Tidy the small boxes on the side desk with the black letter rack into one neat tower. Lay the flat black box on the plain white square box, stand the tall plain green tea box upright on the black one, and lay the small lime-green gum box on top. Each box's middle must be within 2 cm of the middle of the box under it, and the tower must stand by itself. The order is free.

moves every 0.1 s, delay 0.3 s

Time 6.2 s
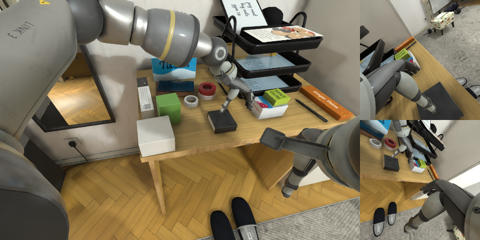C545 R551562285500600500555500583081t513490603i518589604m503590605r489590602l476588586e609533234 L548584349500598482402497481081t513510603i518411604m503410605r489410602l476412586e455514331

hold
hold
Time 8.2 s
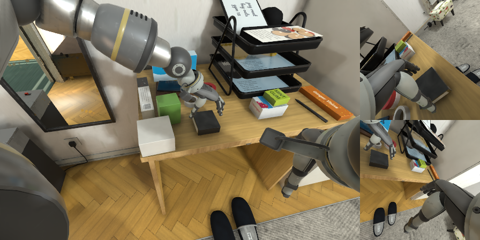C545 R551562285500600500555500583081t513490603i518589604m503590605r489590602l476588586e609533234 L523588346497600500402497481081t513510603i518411604m503410605r489410602l476412586e435505327

L500506500
hold
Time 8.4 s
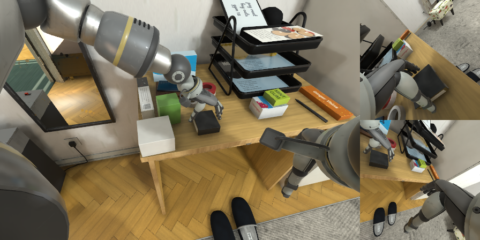C545 R551562285500600500555500583081t513490603i518589604m503590605r489590602l476588586e609533234 L523593346497600499402497482081t513510603i518411604m503410605r489410602l476412586e436507327

hold
Lt500497501m500503500r500504500l500502501
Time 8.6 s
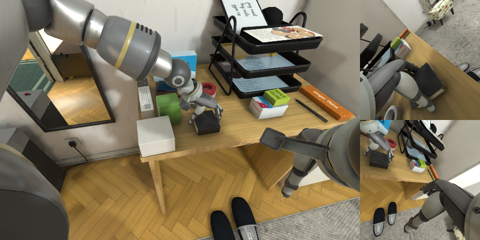C545 R551562285500600500555500583081t513490603i518589604m503590605r489590602l476588586e609533234 L523595346497600499402497482081t513510603i518411604m503410605r489410602l476412586e437508328

Lt500494501m500507500r500507500l500505503
Lt500491501m500510500r500509500l500507504
Lt500492500m500511500r500510500l500507503
Lt500498500m500501500r500505500l500503501
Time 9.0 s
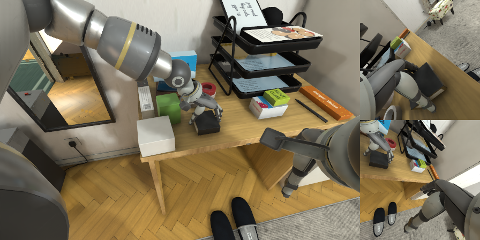C545 R551562285500600500555500583081t513490603i518589604m503590605r489590602l476588586e609533234 L523595346497600499402497481081t513510603i518410604m503411605r489411602l476413586e437508328

Lt500495501i500503501r500501500l500499500
Lt499490502i500505502m501500500r500499500
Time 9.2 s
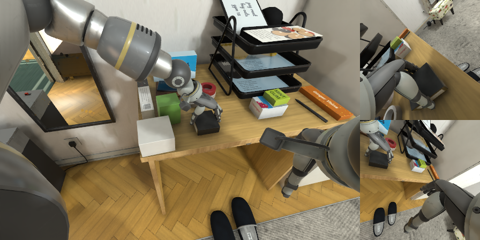C545 R551562285500600500555500583081t513490603i518589604m503590605r489590602l476588586e609533234 L523595346497600499402497481078t513504605i518411604m503417605r490417602l476417588e437508328

Lt499487502i500506502m500503500r500501500
Lr500503501
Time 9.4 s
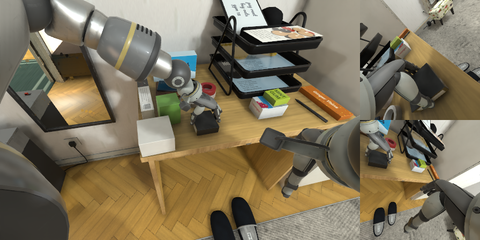C545 R551562285500600500555500583081t513490603i518589604m503590605r489590602l476588586e609533234 L523595345497600499402497481076t513504604i518411604m503419605r489420602l477421590e437508328

L500498500t500489501i500505501m500505500r500504501l500501500
L500492500
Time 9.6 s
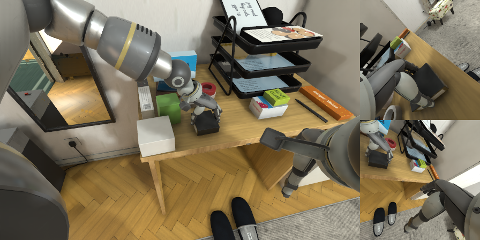C545 R551562285500600500555500583081t513490603i518589604m503590605r489590602l476588586e609533234 L523595345497600499402497481075t513502605i518413605m503418605r489418602l476419589e437508328

L500484498m500505500r501503500
L501475492i500502501
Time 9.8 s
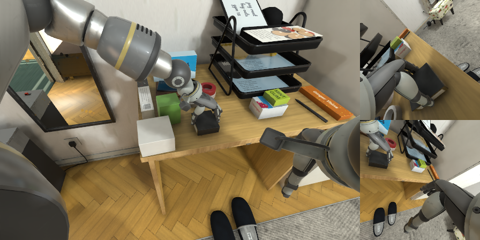C545 R551562285500600500555500583081t513490603i518589604m503590605r489590602l476588586e609533234 L523595346497600499402497481073t513501605i518414605m503418605r489418602l476419589e437508328

L503466484
L495464478
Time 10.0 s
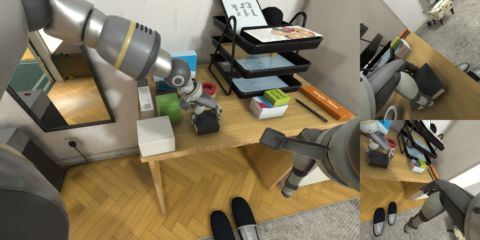C545 R551562285500600500555500583081t513490603i518589604m503590605r489590602l476588586e609533233 L523594345497600499402497482072t513501605i518416606m503418605r489419602l477420589e436508327

L479467477500499501500
L463472480500498501500
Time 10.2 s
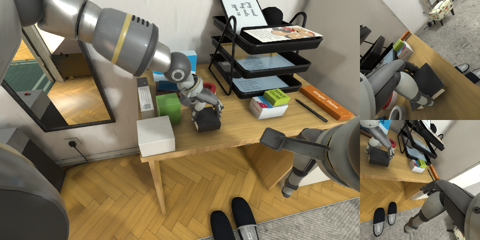C545 R551562285500600500555500583081t513490603i518589604m503590605r489590602l476588586e609533233 L523588344497600499402497481072t514501605i518415605m503418605r490418602l476420589e435505326

L455477484500498500500
L452483487e439523472
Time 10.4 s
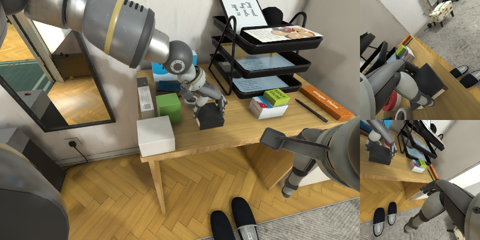C545 R550562285500600500555500583081t513490603i518589604m503590605r489590602l476588586e609533234 L522580339497600500402497482072t514501605i518414605m503418605r490419602l476420589e431500324

L450486489500499500500e441537468
L451492490e446549466
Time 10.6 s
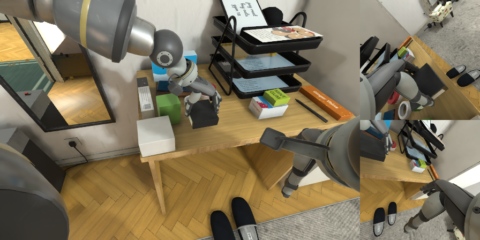C545 R551562285500600500555500583081t513490603i518589604m503590605r489590602l476588586e609533233 L514574335497600500402497480072t514501605i518414605m503418605r490419602l476420589e422499320

L454499491499499501500e456557466
L465508493499499501500e471552471
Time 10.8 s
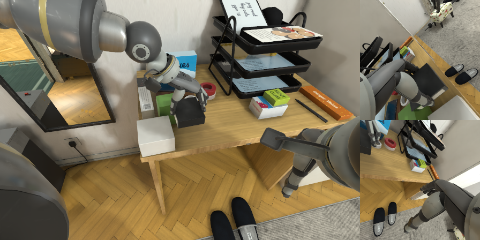C545 R551562285500600500555500583081t513490603i518589604m503590605r489590602l476588586e609533234 L504570332497600500402497479072t514501605i518414605m503418605r490419602l476420589e408503314

L480517496
L491516499
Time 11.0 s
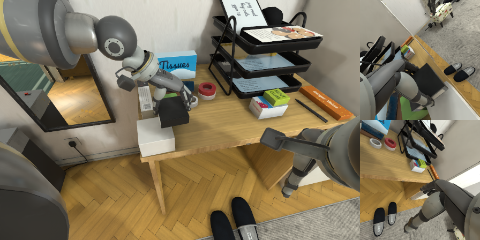C545 R551562285500600500555500583081t513490603i518589604m503590605r489590602l476588586e609533234 L493568330498600500402498478072t514501605i518414605m503418605r490419602l476420589e396514306

R500499500501500500500
L499501500
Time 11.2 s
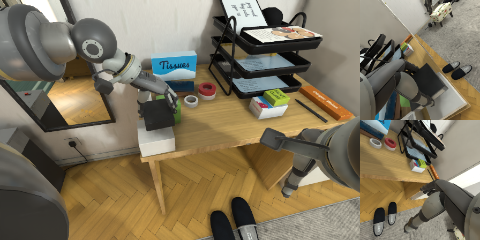C545 R551562285500600500555500583081t513490603i518589604m503590605r489590602l476588586e610533234 L485569328498600500403498477072t514501605i518414605m503418605r490419602l476420589e389526300

hold
hold
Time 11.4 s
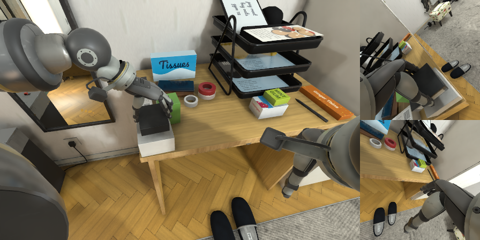C545 R550562284500600500555500583081t513490603i518589604m503590605r489590602l476588586e609533234 L483572327497600500403497477072t514501605i518414605m503418605r490419602l476420589e387529297

L500505500
L501510501
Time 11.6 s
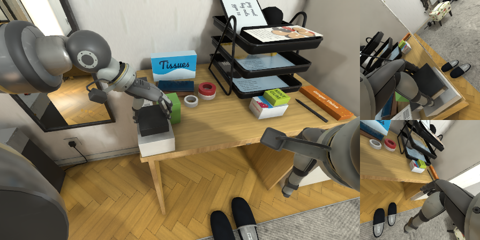C545 R550561285500600500555500583081t513490603i518589604m503590605r489590602l476588586e609533234 L482573327497600500403497477072t514501605i518414605m503418605r490419602l476420589e387530297

L501512501
L500511500
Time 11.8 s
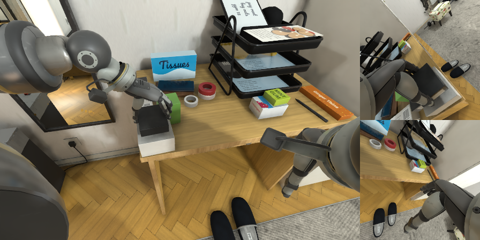C545 R550561285500600500555500583081t513490603i518589604m503590605r489590602l476588586e609533233 L482573327497600500403497477072t514501605i518414605m503418605r490419602l476420589e387530297

L500509500
L500506500500499499500
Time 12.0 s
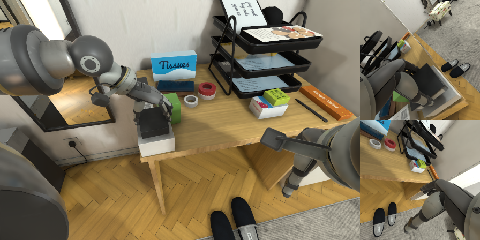C545 R550561285500600500555500583081t513490603i518589604m503590605r489590602l476588586e609533233 L483576328497600499403497477072t514501605i518414605m503418605r490419602l476420589e388529298

L500503500
L500501500500500500500
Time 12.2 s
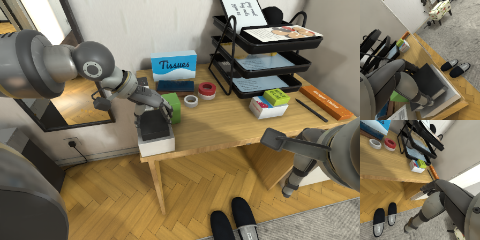C545 R550561285500600500555500583081t513490603i518589604m503590605r489590602l476588586e609533233 L483578327497600499403497477072t514501605i518414605m503418605r490419602l476420589e388529298

hold
R500501500 Lr499504501
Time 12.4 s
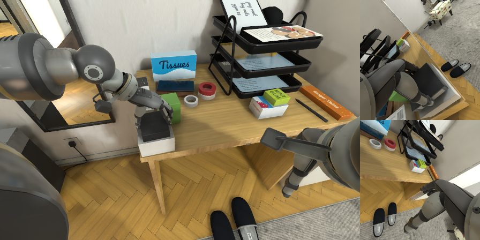C545 R550561285500600500555500583081t513490603i518589604m503590605r489590602l476588586e609533233 L483579328498600499403498476072t513501605i518414605m503418605r490419602l476420589e388529298

Lt500492501i500503501m500504501r500503500l500501501
Lt500497500i500501500m500501500r500501500l500500501
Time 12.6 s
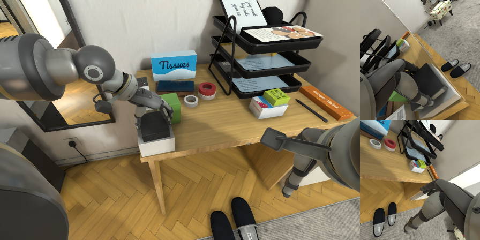C545 R550561285500600500555500583081t513490603i518589604m503590605r489590602l476588586e609533233 L483579328498600499403498477073t513501605i518414605m503418605r490419602l476420589e388530298

L500500500t500501500i500499500m500499500r501499500
Ll500499499
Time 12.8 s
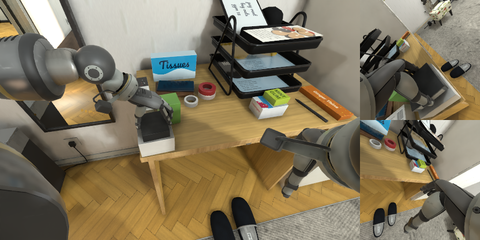C545 R550562285500600500555500583081t513490603i518589604m503590605r489590602l476588586e609533233 L483579328498600499403498477073t513501605i518414605m503418605r489419602l476420589e388530298

Li500498500m500498500r500498500
Lt500499501m500498500r500498500l500496498
